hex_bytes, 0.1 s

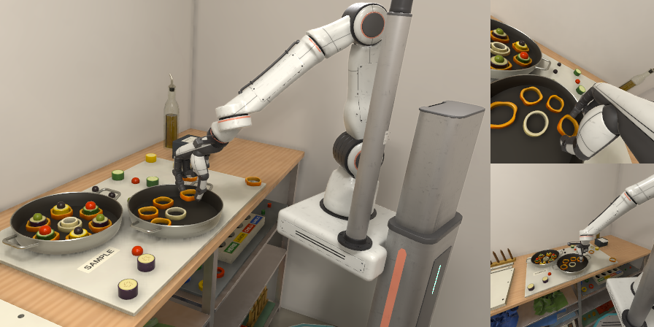R -124 534 1143, 0 100 0, -76 0 65, 29, tips 22 33 176, 22 101 178, 9 64 89, -14 60 80, -31 59 72. Base. Camera 599, 3 35 93, 100 -8 0

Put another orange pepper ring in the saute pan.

7FE803870800800800E78800800800800800800800800800800800800800800800800800800
